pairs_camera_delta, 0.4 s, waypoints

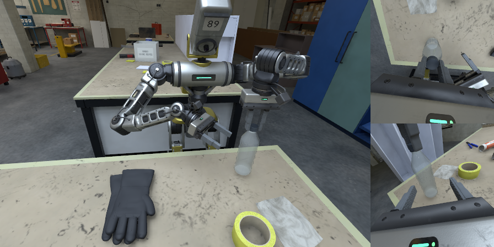R 138 58 653, 78 53 -33, -57 40 -72, 84. L 226 9 591, -3 86 51, -100 -2 -1, 28. Camera 523, 3 -86 -51

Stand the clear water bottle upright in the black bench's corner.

R: position x=-36 y=-30 z=+13 rotation rx=+0.1 ry=+0.0 rz=+0.0 | L: position x=+70 y=-6 z=+15 rotation rx=+0.6 ry=-6.6 rz=-3.8 grip=-10
